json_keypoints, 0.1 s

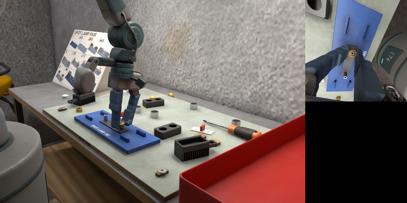R 385 -48 53, -17 -2 -98, -98 7 17, 21. Base. Camera -63 -675 362, 65 70 -30, 73 -68 0
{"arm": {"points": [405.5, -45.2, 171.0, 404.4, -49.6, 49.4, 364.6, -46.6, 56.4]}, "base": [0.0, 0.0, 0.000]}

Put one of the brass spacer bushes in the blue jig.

{"arm": {"points": [404.9, -45.3, 166.6, 400.1, -49.3, 45.7, 367.8, -46.9, 51.3]}, "base": [0.1, 0.2, 0.000]}
